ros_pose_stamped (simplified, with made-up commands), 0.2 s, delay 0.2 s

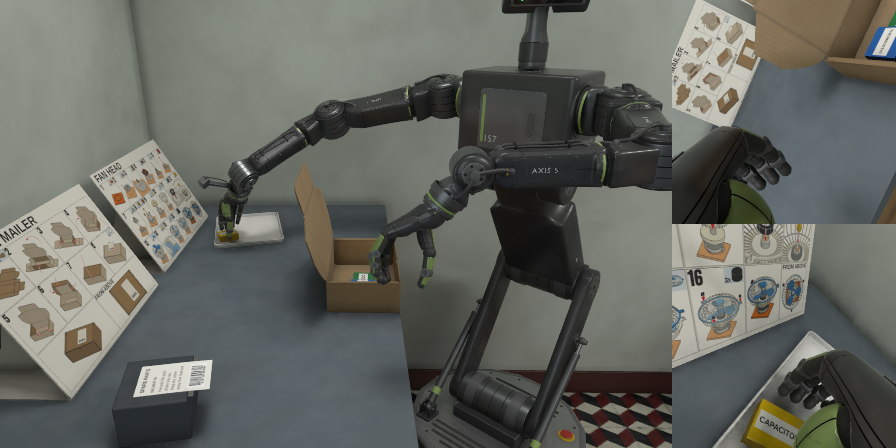R 475 -675 32, 13 -5 -99, -36 -93 0, 59, tips 15 11 125, 21 83 125, 4 85 125, -13 86 122, -27 87 110. L 593 81 183, 25 14 -96, -34 94 5, 50, tips 15 -14 124, 21 -79 125, 4 -79 125, -12 -80 121, -27 -82 109. Base. Camera 1247 587 605, -65 -67 -36, -71 70 -2
right_pose: {position: {x: 0.4747, y: -0.6754, z: 0.0318}, orientation: {x: 0.981, y: -0.184, z: 0.068, w: 0.011}}
right_gripper: {position: 0.0588}
right_thumb: {thumb_x: 0.0153, thumb_y: 0.0106, thumb_z: 0.1246}
right_index: {index_x: 0.0210, index_y: 0.0834, index_z: 0.1252}
right_middle: {middle_x: 0.0041, middle_y: 0.0854, middle_z: 0.1253}
right_ring: {ring_x: -0.0127, ring_y: 0.0861, ring_z: 0.1216}
right_little: {little_x: -0.0274, little_y: 0.0872, little_z: 0.1098}
left_pose: {position: {x: 0.5926, y: 0.0810, z: 0.1828}, orientation: {x: -0.165, y: 0.976, z: 0.050, w: 0.134}}
left_gripper: {position: 0.0504}
left_thumb: {thumb_x: 0.0153, thumb_y: -0.0138, thumb_z: 0.1243}
left_index: {index_x: 0.0209, index_y: -0.0791, index_z: 0.1254}
left_middle: {middle_x: 0.0035, middle_y: -0.0791, middle_z: 0.1255}
left_ring: {ring_x: -0.0123, ring_y: -0.0796, ring_z: 0.1214}
left_little: {little_x: -0.0274, little_y: -0.0821, little_z: 0.1089}
base: {forward: 0.0000, left: 0.0000, turn_left: 0.000}

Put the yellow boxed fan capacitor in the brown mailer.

right_pose: {position: {x: 0.4742, y: -0.6752, z: 0.0195}, orientation: {x: 0.980, y: -0.184, z: 0.069, w: 0.012}}
right_gripper: {position: 0.0630}
right_thumb: {thumb_x: 0.0154, thumb_y: 0.0076, thumb_z: 0.1245}
right_index: {index_x: 0.0210, index_y: 0.0858, index_z: 0.1252}
right_middle: {middle_x: 0.0041, middle_y: 0.0858, middle_z: 0.1248}
right_ring: {ring_x: -0.0127, ring_y: 0.0865, ring_z: 0.1216}
right_little: {little_x: -0.0284, little_y: 0.0902, little_z: 0.1088}
left_pose: {position: {x: 0.5922, y: 0.0812, z: 0.1827}, orientation: {x: -0.165, y: 0.976, z: 0.049, w: 0.134}}
left_gripper: {position: 0.0497}
left_thumb: {thumb_x: 0.0154, thumb_y: -0.0135, thumb_z: 0.1244}
left_index: {index_x: 0.0209, index_y: -0.0788, index_z: 0.1256}
left_middle: {middle_x: 0.0036, middle_y: -0.0792, middle_z: 0.1254}
base: {forward: 0.0001, left: -0.0002, turn_left: 0.000}
